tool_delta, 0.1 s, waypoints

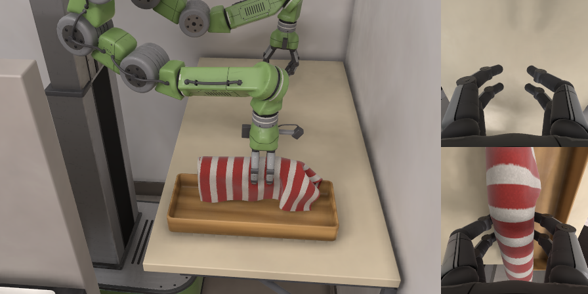R 95 752 896, 0 100 1, -9 1 -100, 53, tips 18 -36 146, 18 33 146, -18 35 147, -18 -33 146. L 189 746 1415, -9 100 1, 99 9 -10, 40, tips 18 28 146, 18 -28 147, -18 -28 147, -18 28 146. Base. Camera 1655, -1 60 80, 100 1 0

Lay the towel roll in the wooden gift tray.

R482523530500500500485t500531490i500454480m500453480r500544481 L501499500500500500502t500500500i500500500m500500500r500500500 B500500500
